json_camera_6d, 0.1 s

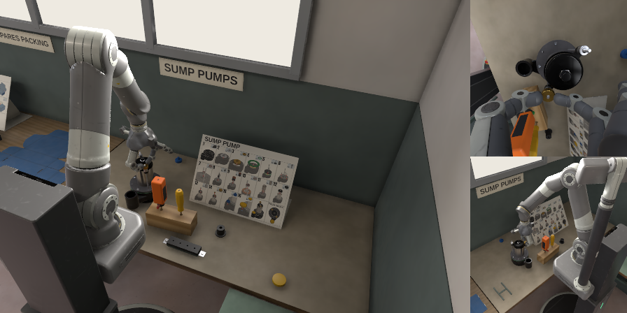R -366 36 1335, -4 80 59, 53 -49 70, 18, tips 0 -22 158, 30 124 157, 0 19 160, -30 124 157. Base. Camera 1029, 4 -81 -59
{"arm": {"position": [-0.366, 0.036, 1.335], "rotation": [-0.849, -0.341, 0.403, 0.526, -0.486, 0.698], "gripper": 0.018, "thumb": [0.000, -0.022, 0.158], "index": [0.030, 0.124, 0.157], "middle": [0.000, 0.019, 0.160], "ring": [-0.030, 0.124, 0.157]}, "base": [0.000, 0.000, 0.000]}

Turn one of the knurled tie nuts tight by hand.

{"arm": {"position": [-0.365, 0.037, 1.334], "rotation": [-0.576, -0.503, 0.644, 0.816, -0.314, 0.485], "gripper": 0.003, "thumb": [0.000, -0.020, 0.157], "index": [0.030, 0.117, 0.163], "middle": [0.000, 0.014, 0.158], "ring": [-0.030, 0.118, 0.162]}, "base": [0.000, 0.000, 0.000]}
